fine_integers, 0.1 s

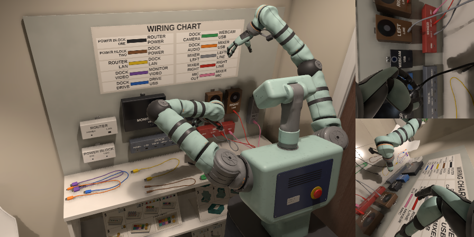R 534 -82 606, 44 -29 -85, 27 94 -19, 81, tips 13 -10 103, 18 89 104, 3 90 105. L 513 161 260, 23 57 -79, -93 38 1, 0, tips 14 -30 90, 16 -46 91, 5 -38 52. Base. Camera -504 613 921, 82 -31 -48, -35 -94 1
53441,-8164,60573,3001,26054,-3425,8060,1265,-1040,10328,1782,8902,10427,339,8965,10527,51253,16064,25993,-14178,21177,4960,0,1377,-3017,8966,1621,-4614,9119,519,-3799,5235,0,0,0

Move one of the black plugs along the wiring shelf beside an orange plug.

53448,-8173,60571,3001,26053,-3417,8060,1258,-1031,10331,1785,8896,10429,337,8961,10529,51681,16730,30748,-13451,20248,5591,27,1777,-4617,7966,1932,-3107,8003,522,-3726,5303,10,0,0
